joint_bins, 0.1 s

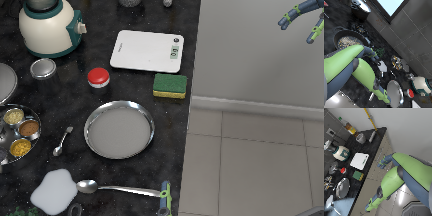R joints 21 -37 -3 142 -10 22 74, 398 -387 223, 68 49 -55, 29 -87 -41, 118, tips 15 -27 141, 23 110 144, 6 110 144. L joints 10 18 20 109 71 -6 -10, 725 123 214, 45 -79 -42, -76 -58 28, 118, tips 15 27 141, 23 -110 144, 6 -110 144. Torso joints 366. Camera 643 372 851, 8 -60 -80, -99 -13 0

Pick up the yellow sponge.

129 136 133 123 123 129 125 222 128 139 131 127 120 129 128 122 128 128 128 128 128 128 128 128 255 128 128 128 128 128 128 128 128 128 128
